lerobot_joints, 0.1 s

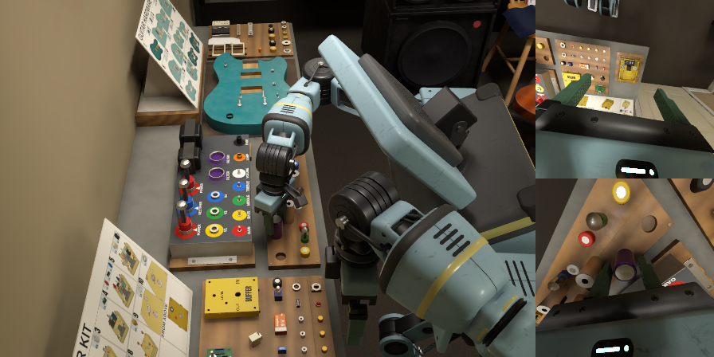R joints 122 43 -95 117 -92 86 -75, 451 -168 44, 0 0 -100, 50 86 0, 46. L joints 33 129 38 118 143 -98 46, 315 296 360, 0 0 -100, 0 100 0, 110. Torso joints 342. Base. Camera 404 811 1081, 5 -74 -67, -100 -5 -2
{"right_j1.pos": 122.1, "right_j2.pos": 42.5, "right_j3.pos": -94.8, "right_j4.pos": 117.1, "right_j5.pos": -91.7, "right_j6.pos": 85.9, "right_j7.pos": -75.2, "right_grip.pos": 41, "left_j1.pos": 33.2, "left_j2.pos": 129.2, "left_j3.pos": 38.0, "left_j4.pos": 118.1, "left_j5.pos": 143.2, "left_j6.pos": -98.2, "left_j7.pos": 45.7, "left_grip.pos": 100, "t1.pos": 341.6, "forward.pos": 0.0, "left.pos": 0.0, "turn_left.pos": 0.0}

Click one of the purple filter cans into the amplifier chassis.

{"right_j1.pos": 122.0, "right_j2.pos": 42.5, "right_j3.pos": -94.8, "right_j4.pos": 117.1, "right_j5.pos": -91.8, "right_j6.pos": 85.8, "right_j7.pos": -75.2, "right_grip.pos": 21, "left_j1.pos": 33.2, "left_j2.pos": 129.2, "left_j3.pos": 38.0, "left_j4.pos": 118.1, "left_j5.pos": 143.2, "left_j6.pos": -98.2, "left_j7.pos": 45.7, "left_grip.pos": 100, "t1.pos": 341.7, "forward.pos": -0.1, "left.pos": -0.1, "turn_left.pos": 0.0}
